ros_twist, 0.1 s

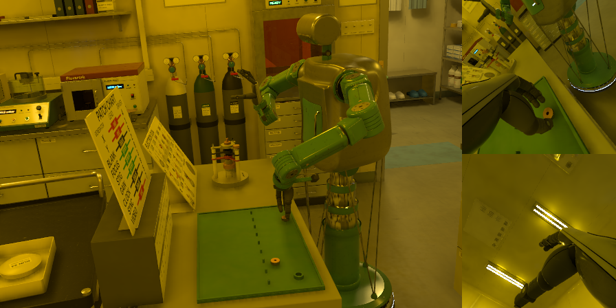R 377 -251 347, 93 0 36, -36 0 93, 96, tips 15 -12 123, 21 106 124, 4 106 125. L 411 440 44, 0 0 -100, 9 100 0, 34, tips 16 -22 124, 24 -71 125, 6 -71 125. Base. Camera 850 1747 702, -20 -93 -31, -97 23 -8

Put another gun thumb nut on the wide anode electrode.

right_twist: {linear: {x: 0.000, y: 0.000, z: 0.000}, angular: {x: 0.00, y: 0.00, z: 0.00}}
right_gripper: {position: 0.096}
right_thumb: {thumb_x: 0.000, thumb_y: 0.000, thumb_z: 0.000}
right_index: {index_x: 0.000, index_y: 0.000, index_z: 0.000}
right_middle: {middle_x: 0.000, middle_y: 0.000, middle_z: 0.000}
left_twist: {linear: {x: 0.004, y: 0.001, z: -0.047}, angular: {x: 0.00, y: 0.00, z: 0.00}}
left_gripper: {position: 0.034}
left_thumb: {thumb_x: 0.000, thumb_y: 0.000, thumb_z: 0.000}
left_index: {index_x: 0.000, index_y: 0.000, index_z: 0.000}
left_middle: {middle_x: 0.000, middle_y: 0.000, middle_z: 0.000}
cmd_vel: {linear: {x: 0.000, y: 0.000}, angular: {z: 0.00}}
